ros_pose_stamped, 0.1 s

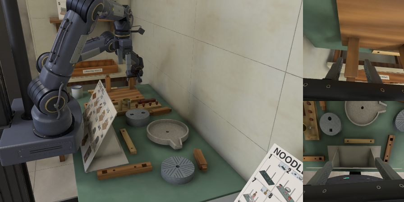R 394 11 400, 2 2 -100, 9 -100 -2, 98. L 588 589 115, 0 70 -71, -100 -2 -1, 48. Base. Camera 119 -1108 726, 31 86 -41, 94 -34 1
right_pose: {position: {x: 0.3940, y: 0.0106, z: 0.3999}, orientation: {x: -0.999, y: -0.043, z: -0.013, w: 0.008}}
right_gripper: {position: 0.0984}
left_pose: {position: {x: 0.5878, y: 0.5892, z: 0.1147}, orientation: {x: -0.660, y: 0.648, z: 0.267, w: 0.270}}
left_gripper: {position: 0.0483}
base: {forward: 0.0000, left: 0.0000, turn_left: 0.000}

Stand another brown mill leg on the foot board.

right_pose: {position: {x: 0.4184, y: -0.0220, z: 0.3697}, orientation: {x: -0.994, y: -0.099, z: -0.032, w: 0.026}}
right_gripper: {position: 0.0887}
left_pose: {position: {x: 0.5722, y: 0.5619, z: 0.1433}, orientation: {x: -0.704, y: 0.613, z: 0.254, w: 0.253}}
left_gripper: {position: 0.0513}
base: {forward: 0.0000, left: 0.0001, turn_left: 0.000}
